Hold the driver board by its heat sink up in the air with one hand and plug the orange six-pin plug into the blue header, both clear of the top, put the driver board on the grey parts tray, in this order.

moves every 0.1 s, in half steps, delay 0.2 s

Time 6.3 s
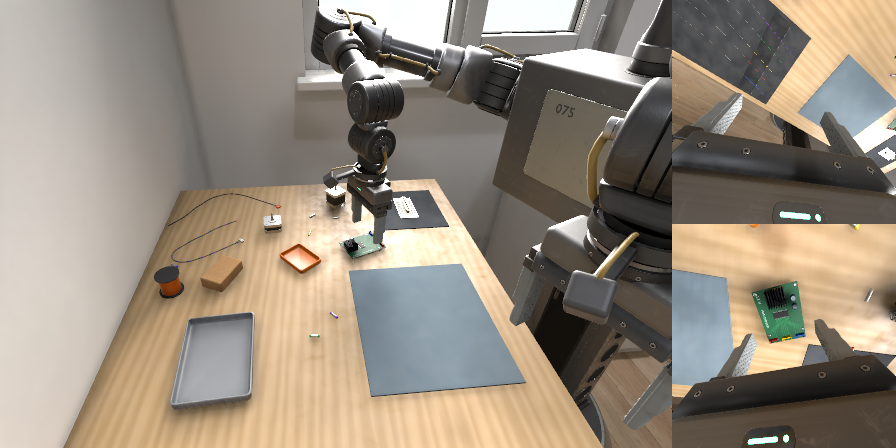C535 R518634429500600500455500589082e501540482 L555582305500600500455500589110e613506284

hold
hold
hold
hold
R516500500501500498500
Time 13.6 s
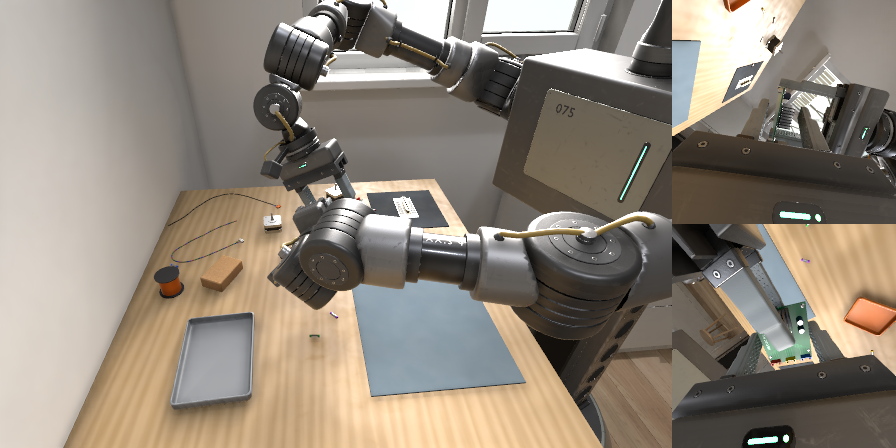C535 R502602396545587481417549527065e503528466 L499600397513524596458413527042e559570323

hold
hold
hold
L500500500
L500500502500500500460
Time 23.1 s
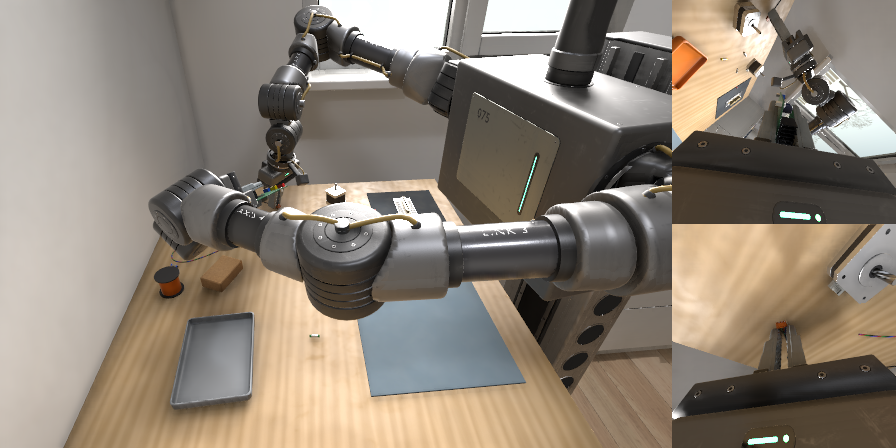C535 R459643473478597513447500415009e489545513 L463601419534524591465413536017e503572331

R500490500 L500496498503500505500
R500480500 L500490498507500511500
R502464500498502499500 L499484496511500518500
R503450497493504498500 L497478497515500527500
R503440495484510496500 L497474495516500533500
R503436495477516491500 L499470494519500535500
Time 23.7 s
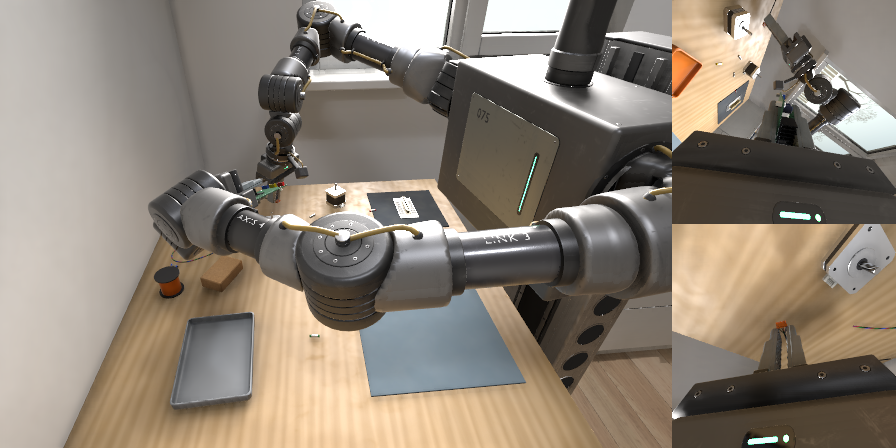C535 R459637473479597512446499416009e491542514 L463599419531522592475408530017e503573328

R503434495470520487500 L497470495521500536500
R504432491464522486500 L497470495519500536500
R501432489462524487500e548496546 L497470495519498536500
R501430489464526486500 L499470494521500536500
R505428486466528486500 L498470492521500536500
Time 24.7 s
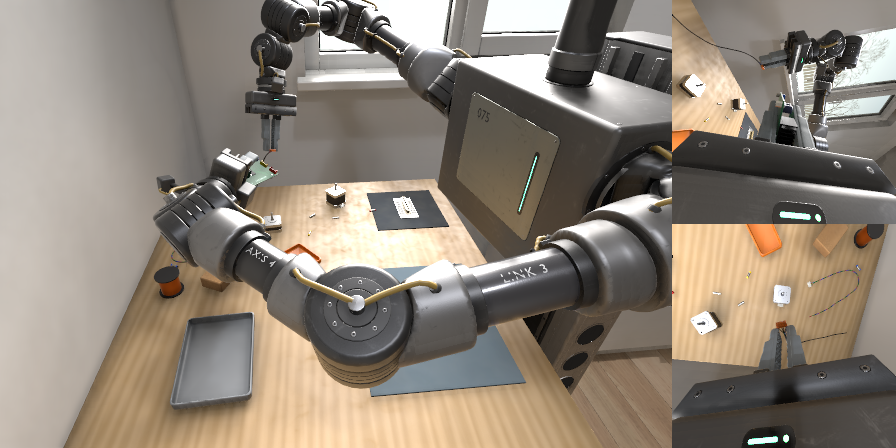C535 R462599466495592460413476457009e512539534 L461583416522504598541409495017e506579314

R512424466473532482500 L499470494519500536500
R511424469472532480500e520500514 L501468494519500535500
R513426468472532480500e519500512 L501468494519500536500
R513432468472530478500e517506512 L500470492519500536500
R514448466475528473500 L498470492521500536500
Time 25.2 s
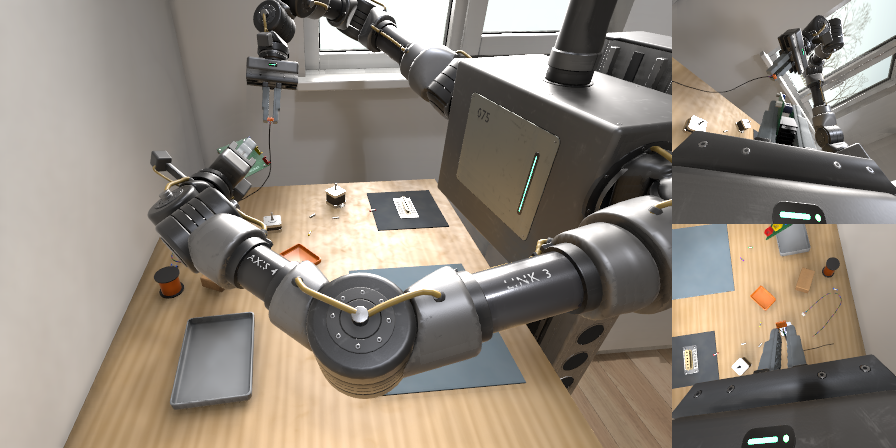C535 R465578457495579439401487492009e516539537 L460574414522493597569431479017e506580312

R514462464476524469500 L499470494521500536500
R515474461475520467500 L499470494519500535500
R517480459477520464500 L501470494519500535500
R519484460476518463500 L501470494521500536500
R519484460476518463500 L500470492521500536500
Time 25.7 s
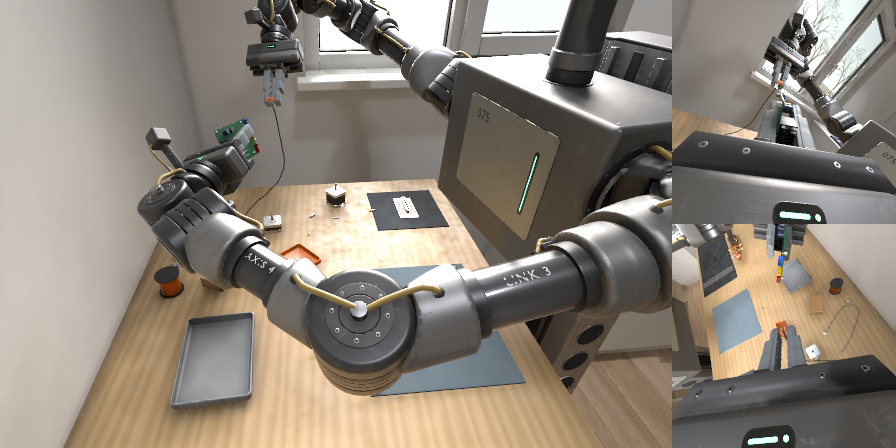C535 R469566447499564423402516515009e519541539 L460566412526483595588463469017e506579312

R517484461476518463500 L500470492519500536500
R515484461476520463500 L501472494519500536500
R515482461476520463500 L502472493519500536500
R515482461476518463500 L502472493519500535500
R515482461476518463500 L501472494518500533500
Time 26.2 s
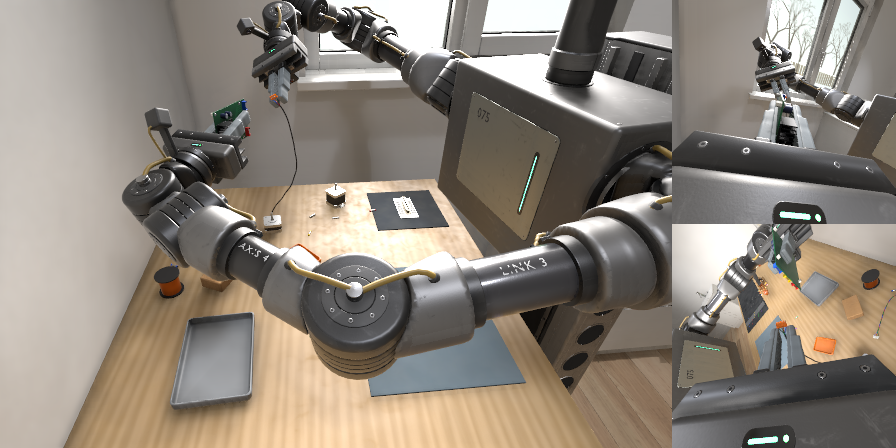C535 R473562436504546411419553524009e519547541 L460558410534476591594502466017e505577315

R515482461476520463500 L501476494517500529500
R513482462476520463500 L501482496513500521500
R512482464477518464500 L501488496508500515500
R509484463477518464500 L501494498504500507500
R505484464480516468500
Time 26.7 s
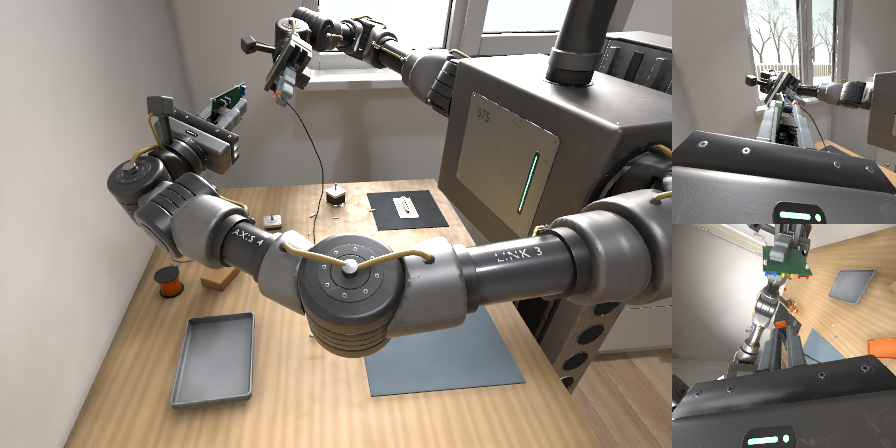C535 R477557425500525403447582521009e520553542 L460552409540473587590531468017e504574320

R493486465484512477500
R479488466490508486500e473486482
R468490469496504493500
R464490472
R470494479
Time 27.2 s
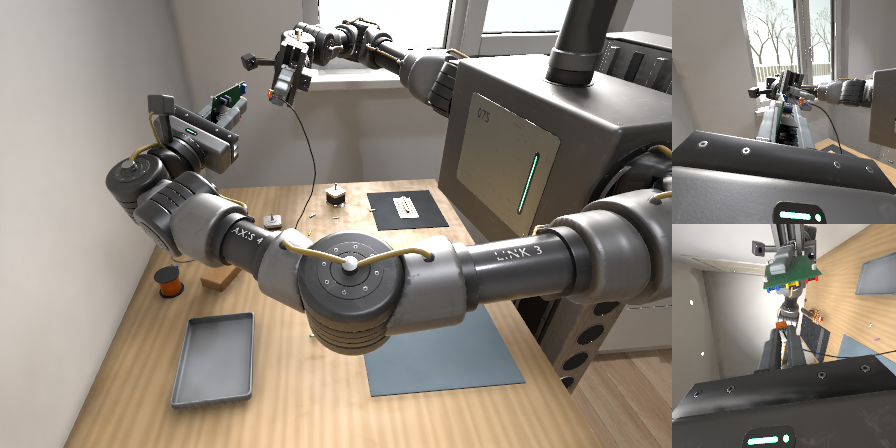C535 R475553416493511401469594513009e515553540 L460552409541472587589533469017e504574320

R481496488
R493496496
hold
hold
hold
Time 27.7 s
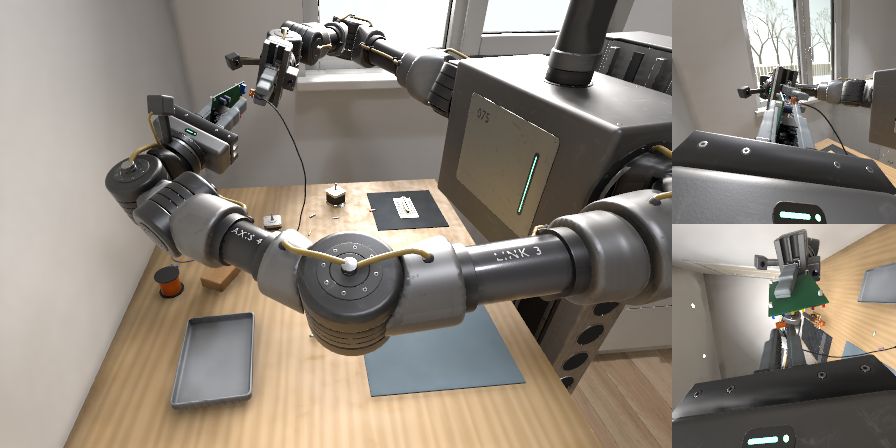C535 R469552412492511401470594513009e509550535 L460552409541472587589533469017e504574320

hold
hold
hold
hold
hold
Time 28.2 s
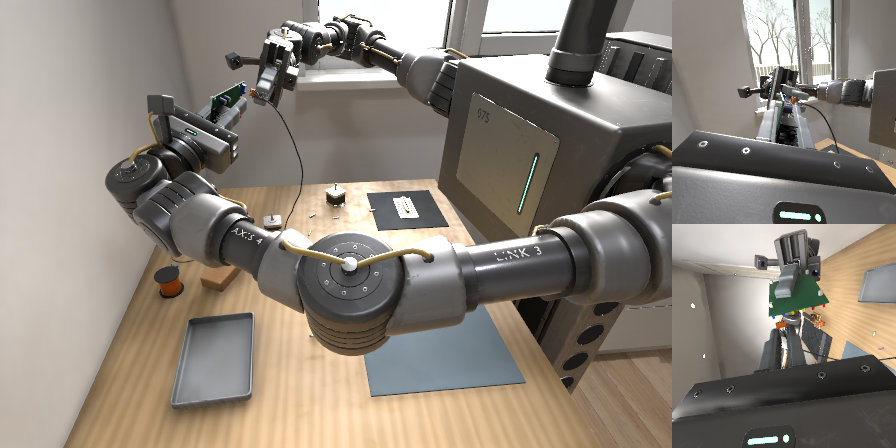C535 R469552412492511401470594513009e509550535 L460552409541472587589533469017e504574320

hold
hold
hold
hold
hold
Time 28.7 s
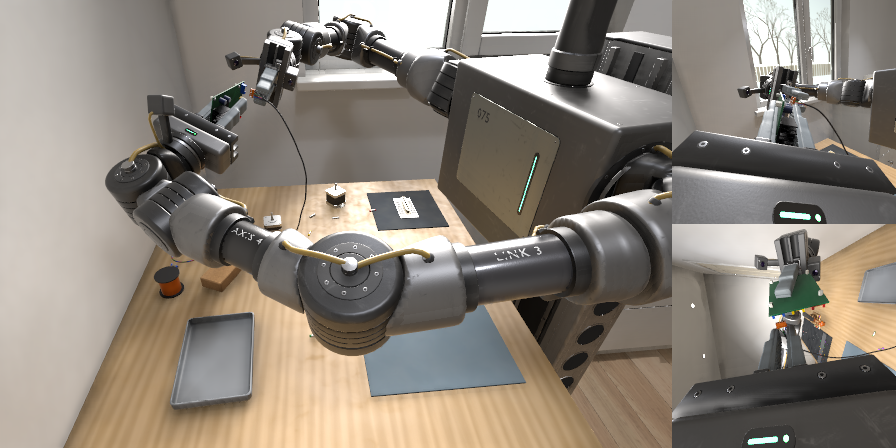C535 R469552412492511401470594513009e509550535 L460552409541472587589533469017e504574320

hold
hold
hold
hold
hold
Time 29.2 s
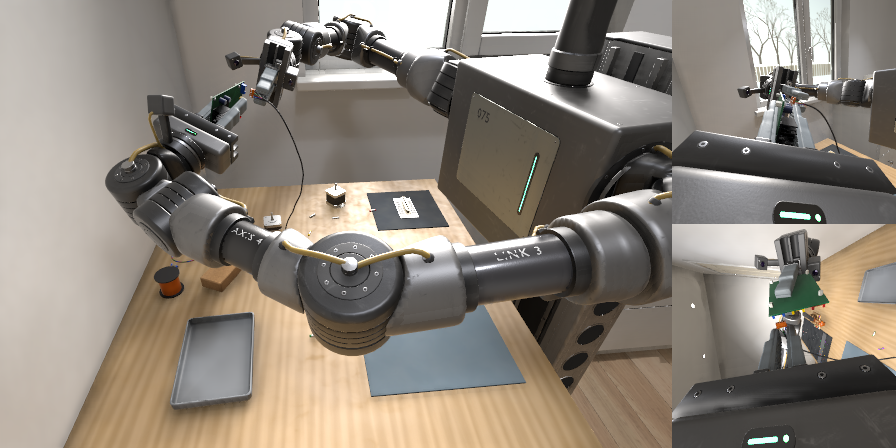C535 R469552412492511401470594513009e509550535 L460552409541472587589533469017e504574320

hold
R498500500500500498500
R494498501497498497500
R492496502497498497500
R494498501499498496500
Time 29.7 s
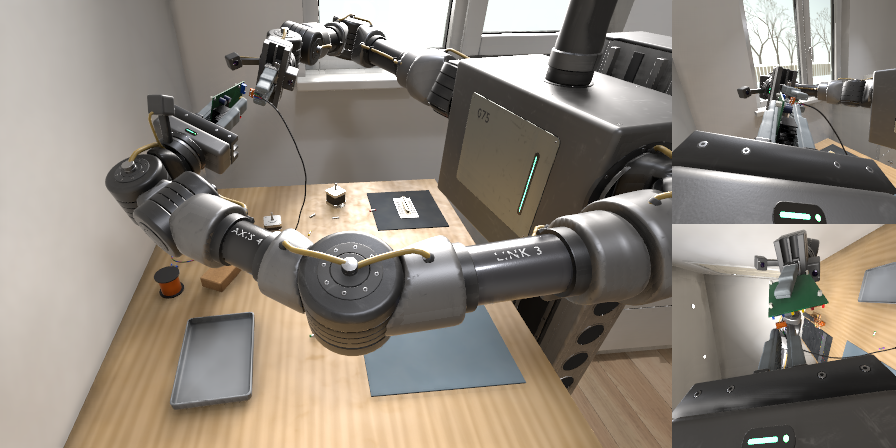C535 R469552412493511401470595513009e509550535 L460552409541472587589533469017e504574320

hold
hold
hold
hold
hold
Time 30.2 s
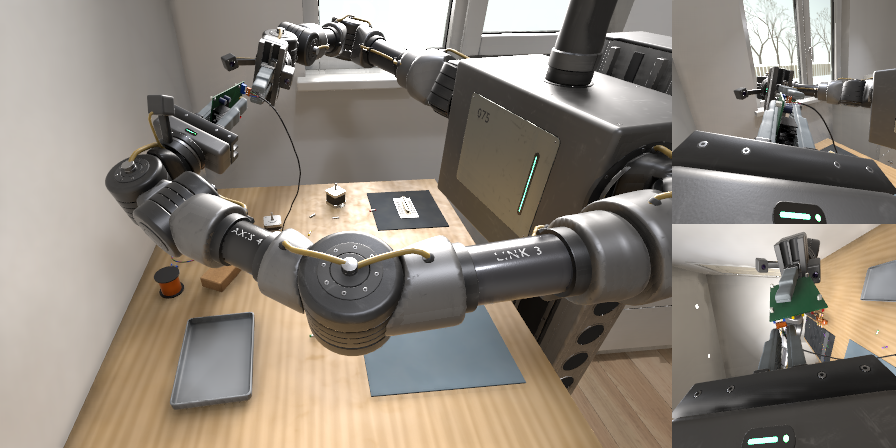C535 R468551412494510401472595511009e509551535 L460552409541472587589533469017e504574320

hold
hold
hold
hold
hold
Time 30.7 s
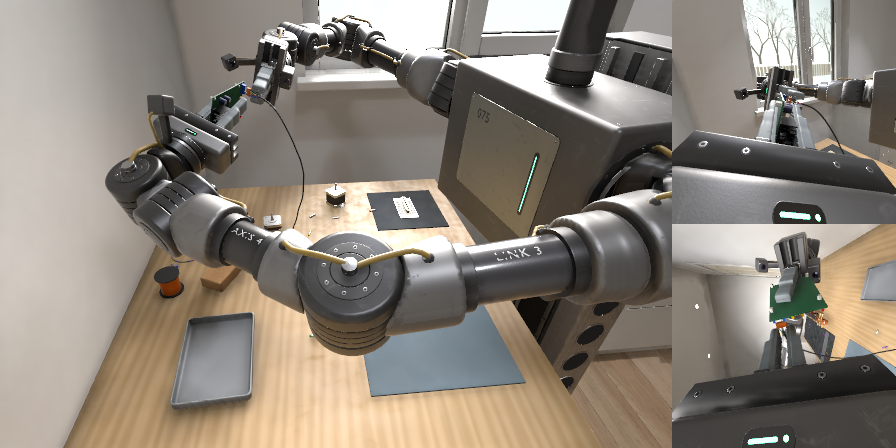C535 R468551412494510401472595511009e509551535 L460552409541472587589533469017e504574320

hold
hold
hold
hold
hold
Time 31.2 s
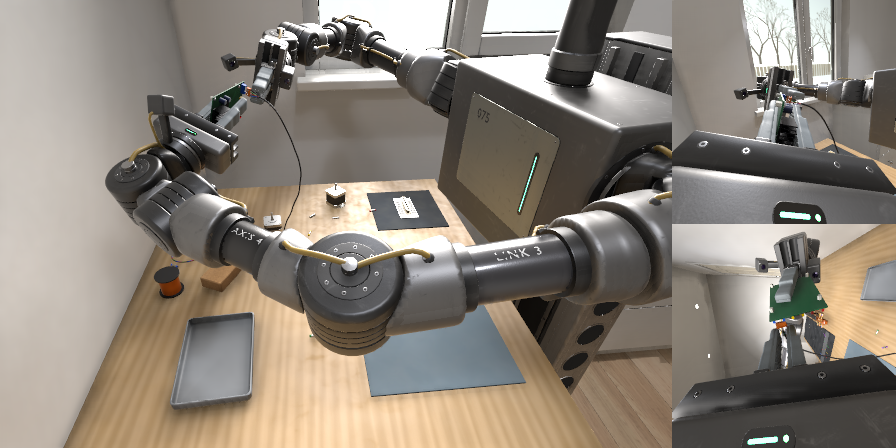C535 R468551412494510401472595511009e509551535 L460552409541472587589533469017e504574320

hold
hold
R499498502
hold
R497498503
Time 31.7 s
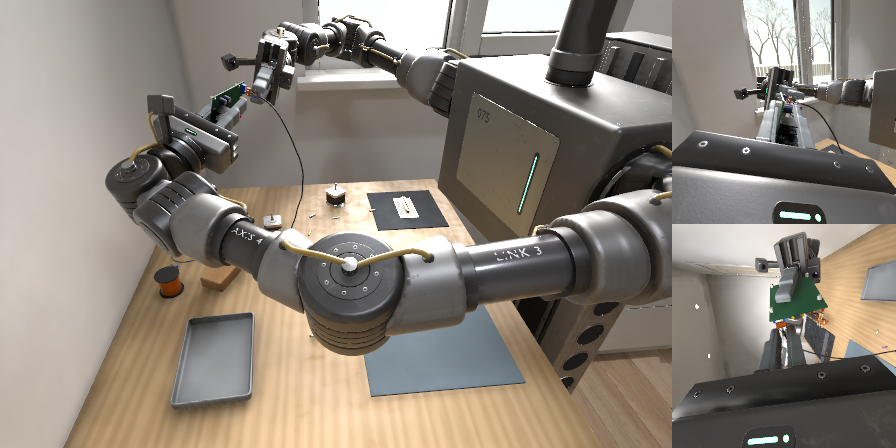C535 R468551412494510401472595511009e509551535 L460552409541472587589533469017e504574320

R494496501
R492496502
R489496505500500500500
R485494506500498500500
R482492509
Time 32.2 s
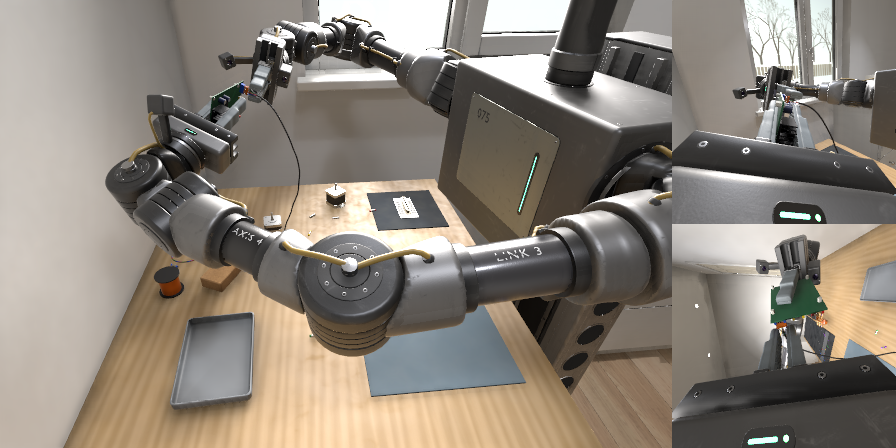C535 R467551413495510401472595511009e509550535 L460552409540472587589533469017e504574320

R478490510500502500500
R476490510500502500500
R480490509
hold
hold
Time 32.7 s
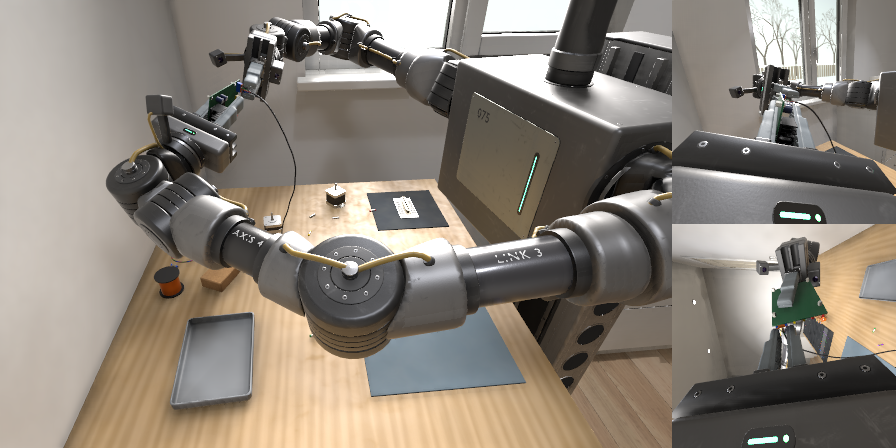C535 R464550414500512401473595511009e507550533 L459551409537471588591532472017e504574320

hold
hold
hold
hold
hold
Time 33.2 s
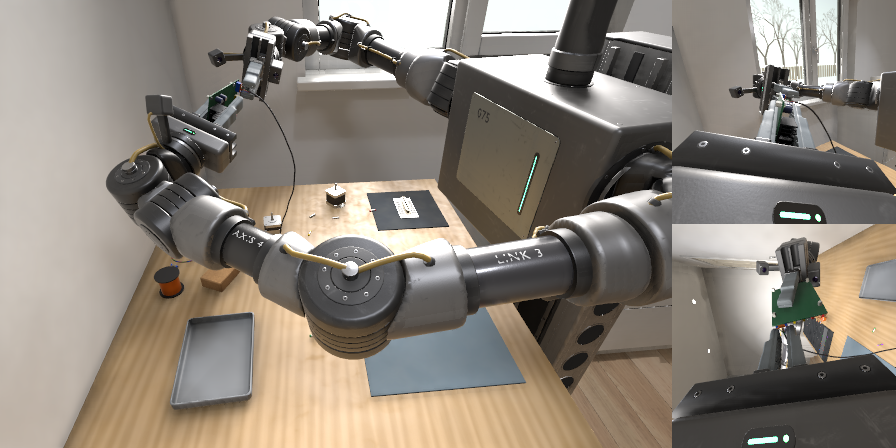C535 R464550414500512401473595512009e507550533 L459551409537471588591532472017e504574319

hold
hold
hold
hold
hold
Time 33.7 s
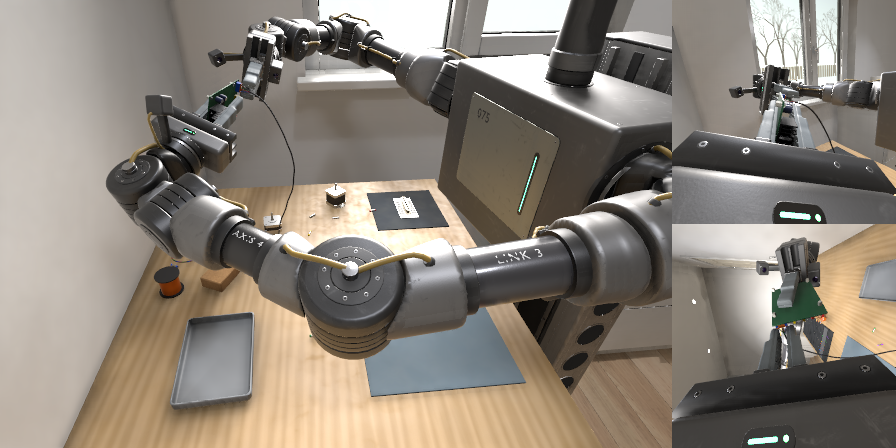C535 R464550414500512401473595512009e507550533 L459551409537471588591532472017e504574319

hold
hold
hold
hold
hold
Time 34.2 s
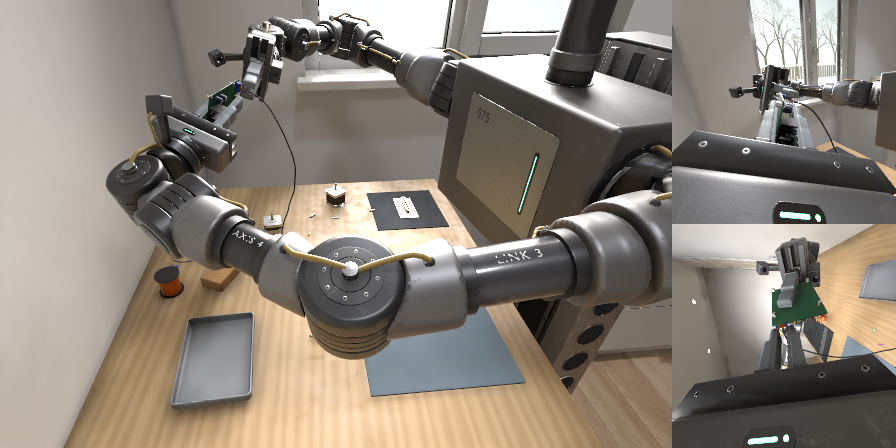C535 R464550414500512401473595512009e507550533 L459551409537471588591532472017e504574319

hold
hold
hold
R499498502
R510502500499508502500
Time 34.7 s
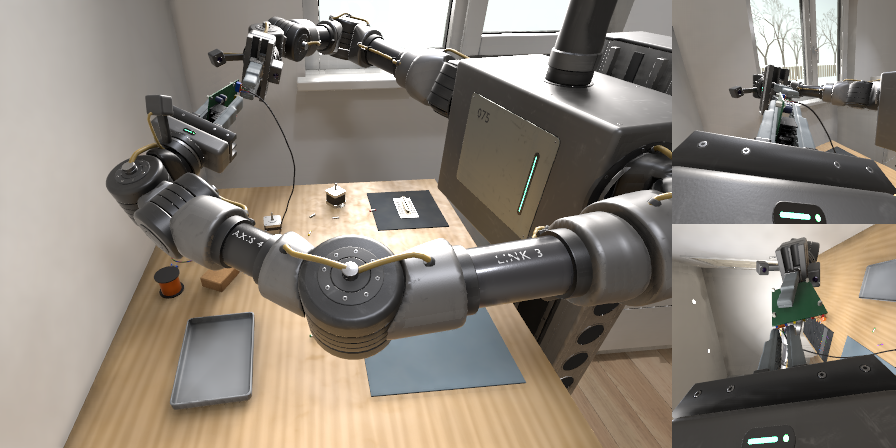C535 R464550414500512401473595512009e507550533 L459551409537471588591532472017e504574319

R514502499
R512502499
R508502498
R503502497500500500500
hold
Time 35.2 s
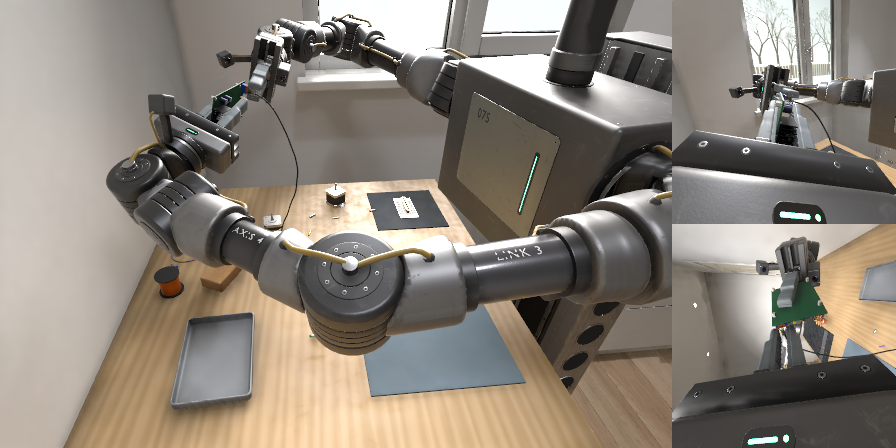C535 R466550413496511401472595512009e508550534 L461552409541473587589533468017e504574320

R504500499
hold
hold
R504500499500498500515
hold
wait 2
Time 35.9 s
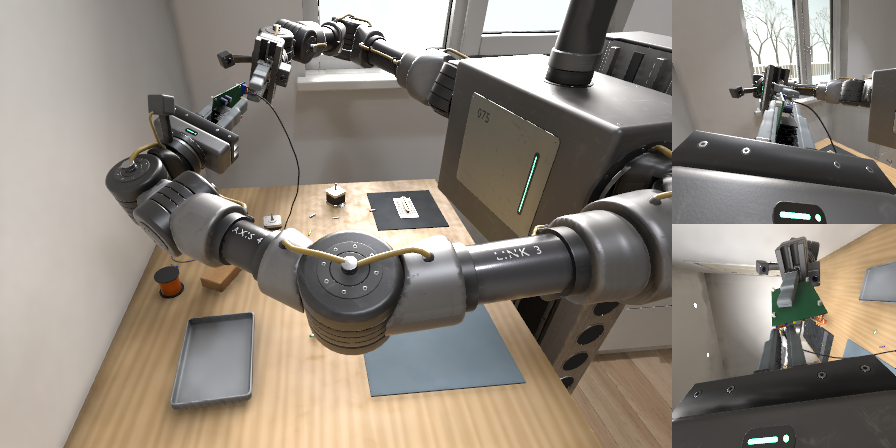C535 R467550413495511401472595512009e509551534 L461552409541473587589533468017e504574320

R502500500500500500500
hold
hold
hold
R499498513
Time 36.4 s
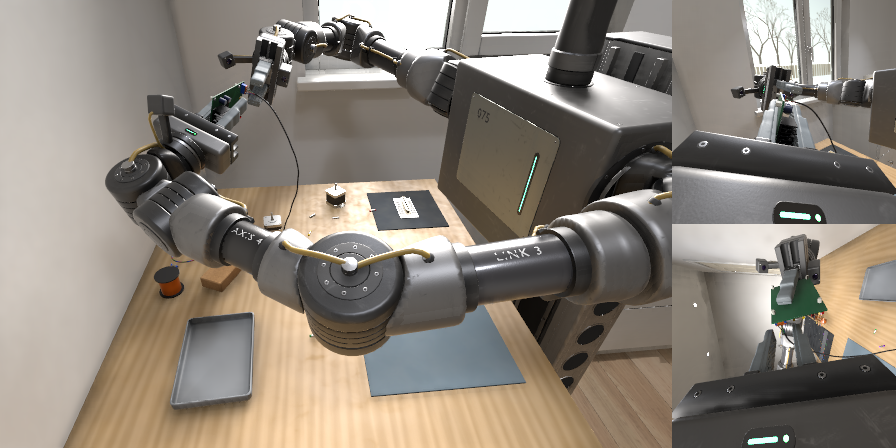C535 R467551413496511401472595512024e509551535 L460552409541472587589533469017e504574320

R499496531
R498492552
R499490570
R498488585
R494486594
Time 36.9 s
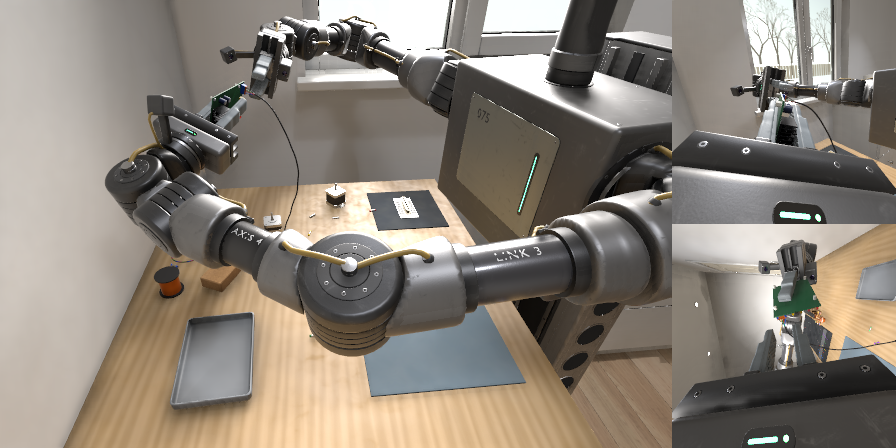C535 R467550422495511401472595512024e513552538 L460552409541472587589533469017e504574320

R493484597500500500500
R492484595
R494488578
R497492554
R498494527
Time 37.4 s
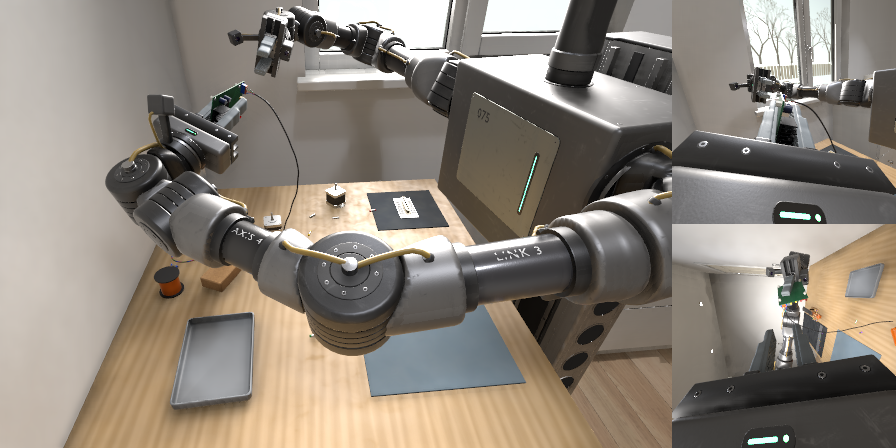C535 R465546447495511401472595512024e527557546 L460552409541472587589533469017e504574320

hold
R500500498
R500500498
hold
L499500494499496496500
L495504487496494491500
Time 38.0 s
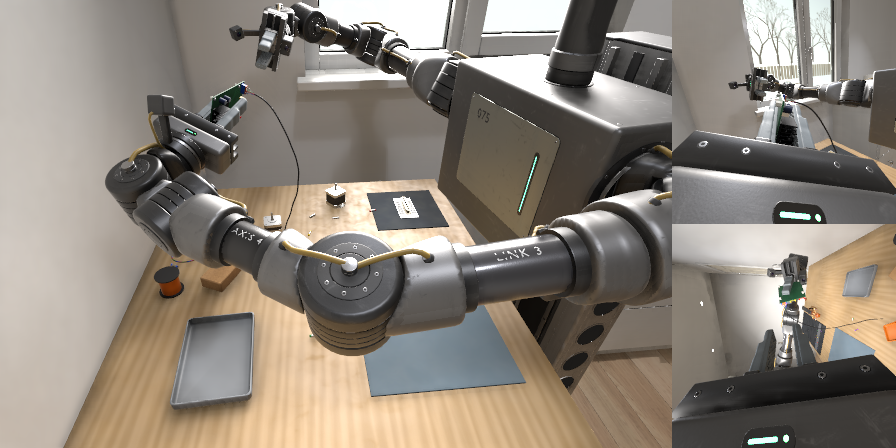C535 R465545453495511401472595512024e530558548 L460552409541472587589533469017e504574320

L491508473491490482500
L487510464489484474500
L485514454488480466500
L481518449485478463500
L481518447482476461500e531506418
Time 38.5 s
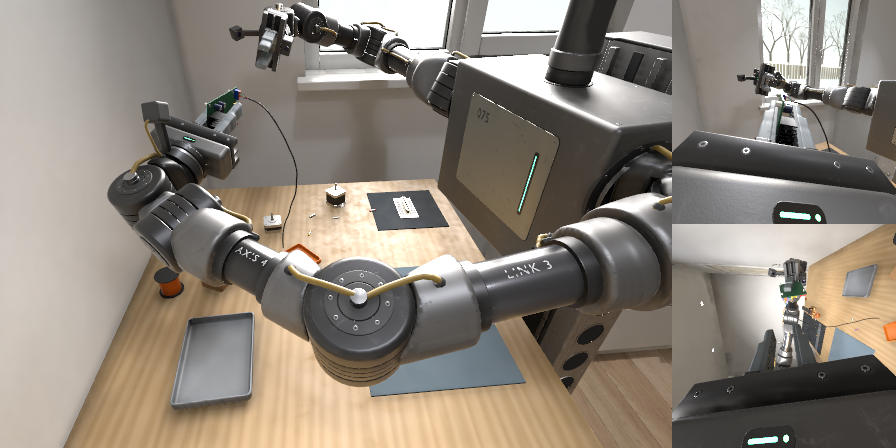C535 R465545453495511401472595512024e530558548 L458553404530473591595519475017e506577311

L481520447484476461500
L481520447485476463500
L481520447485478463500
L483520447484478461500
L483522447482476461500
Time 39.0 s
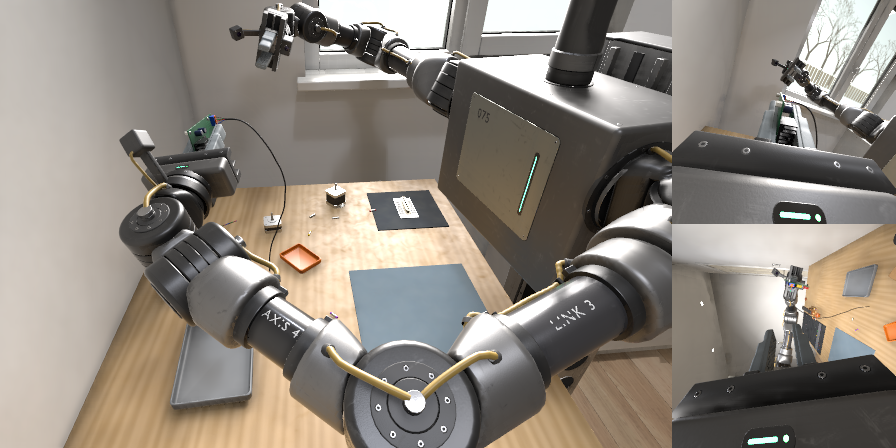C535 R465545453495511401472595512024e530558548 L453559390500482598598480497017e515580290

L483522447482476461500
L483526449484476461500
L485540456484478461500
L487556464482478461500
L489574474482476461500e514492482
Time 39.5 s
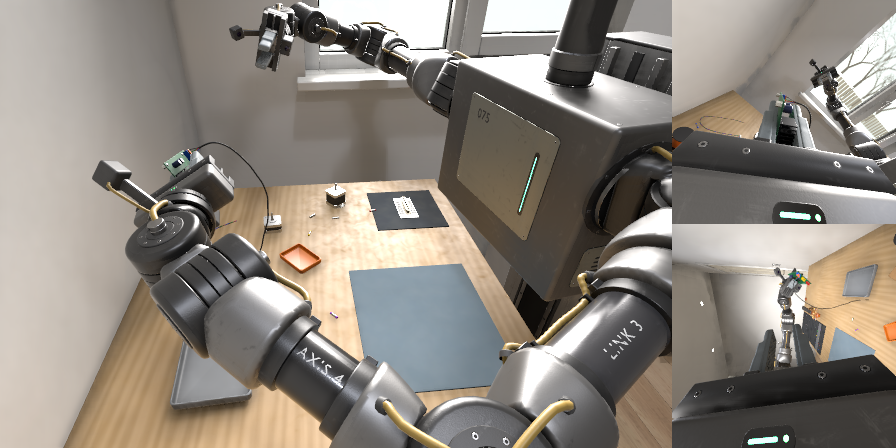C535 R465545452495511401472595512024e530558548 L448565375474502597582447523017e523576277

L493588481485476463500e509498487
L494596485484478461500
L497600486482478461500
L497600488482476461500
L497600488484476461500
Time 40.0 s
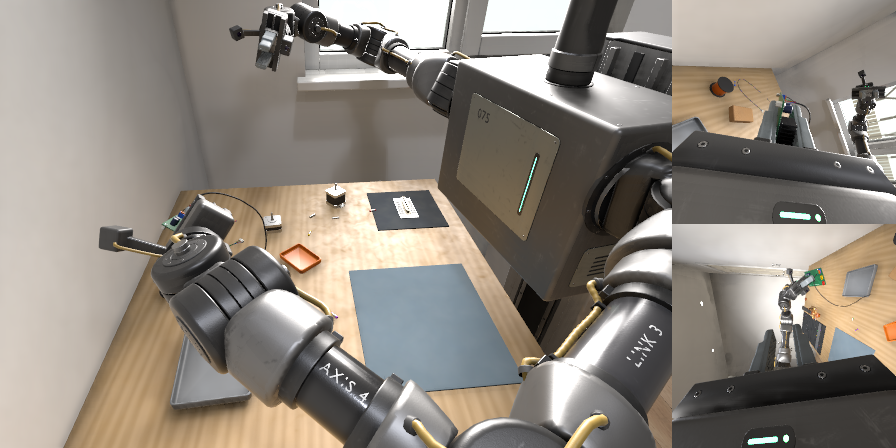C535 R465545452495511401472595512024e530559548 L445586368460529587550428547017e526575273

L499602486484478461500
L501598487483478463500e481500523
L501590487483478465500e481500525
L500574490487482470500e483500525
L500554492491488480500
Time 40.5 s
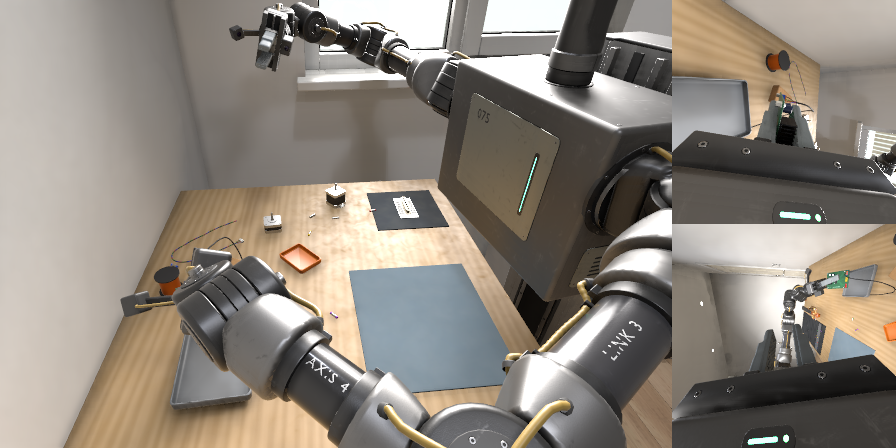C535 R465545452495511401472595512024e530558548 L445614365459557571510425566017e523578277

L501532496495492487500
L501516498
hold
hold
hold
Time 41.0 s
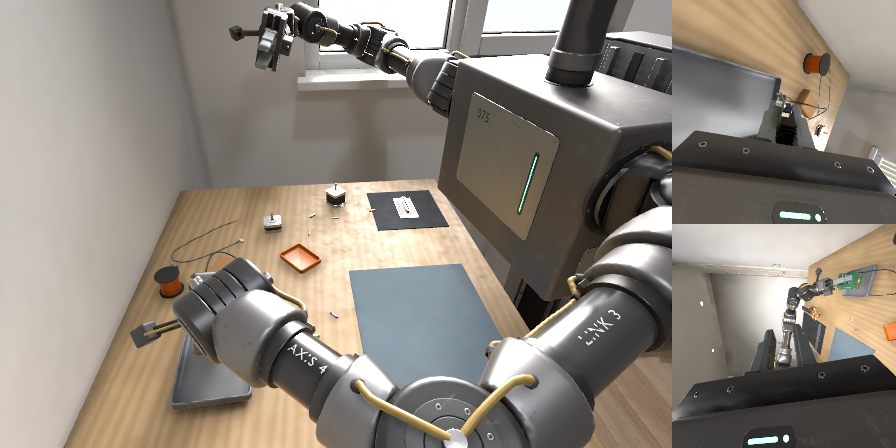C535 R465545453495511401472595512024e530558548 L445627363462569562490430571017e519579282

L500512498500500498500
L500524498
L500532500
L500532500498500500500
L502524500
